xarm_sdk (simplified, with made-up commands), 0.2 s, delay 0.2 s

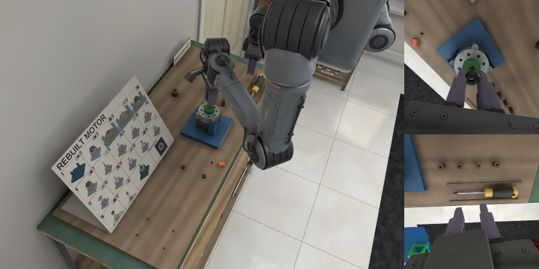R 212 -219 174, -1 0 -100, 16 -99 0, 30. L 280 0 173, 1 0 -100, 70 -72 1, 22. Base. Camera -37 849 1087, 23 -59 -78, -90 -44 6
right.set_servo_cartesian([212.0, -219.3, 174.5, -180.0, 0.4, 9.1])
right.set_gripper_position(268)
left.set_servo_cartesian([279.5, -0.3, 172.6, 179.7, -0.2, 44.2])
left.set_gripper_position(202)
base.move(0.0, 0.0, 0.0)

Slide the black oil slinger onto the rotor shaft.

left.set_servo_cartesian([279.6, -0.3, 150.3, 179.6, -0.2, 44.2])
left.set_gripper_position(106)
base.move(0.0, 0.1, 0.0)
